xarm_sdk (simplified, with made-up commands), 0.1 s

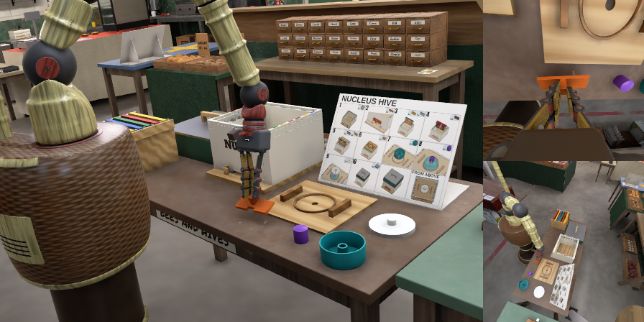R 332 -363 89, -27 -1 -96, -17 -98 6, 13. Base. Camera -771 -1105 676, 77 54 -35, 53 -84 -12
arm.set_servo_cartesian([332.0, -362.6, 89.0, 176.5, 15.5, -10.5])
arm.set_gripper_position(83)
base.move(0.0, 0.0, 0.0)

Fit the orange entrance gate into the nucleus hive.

arm.set_servo_cartesian([352.5, -337.8, 93.2, 176.7, 5.8, -12.0])
arm.set_gripper_position(44)
base.move(-0.1, -0.1, 0.0)
